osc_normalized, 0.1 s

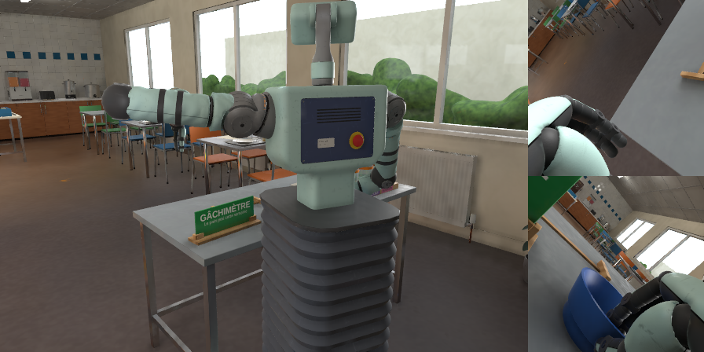R 459 -118 32, 48 0 -88, 88 0 48, 0, tips 13 33 103, 18 44 105, 5 46 105. L 410 339 371, 0 0 -100, -100 1 0, 31, tips 13 -17 104, 17 -61 105, 4 -60 105. Base. Camera -969 574 621, 90 -36 -25, -38 -93 -1

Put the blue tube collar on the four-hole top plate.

[0.001, -0.001, 0.055, 0.000, 0.000, 0.000, 1.00, 0.000, 0.000, 0.000, 0.000, 0.000, 0.000, 0.000, 0.000, 0.000, 0.000, 0.000, 0.000, 0.000, 0.000, 0.000, 0.24, 0.000, 0.000, 0.000, 0.000, 0.000, 0.000, 0.000, 0.000, 0.000, 0.000, 0.000, 0.000]
